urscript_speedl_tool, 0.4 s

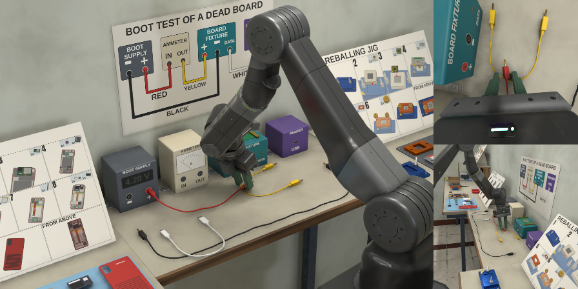R 49 946 1540, 23 94 25, 74 0 -68, 28. Camera 968, -1 47 88, 100 3 0

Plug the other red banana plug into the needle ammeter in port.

speedl(in_tool([-0.001, 0.000, 0.004, 0.00, 0.00, 0.00]), a=5)
rq_move(191)
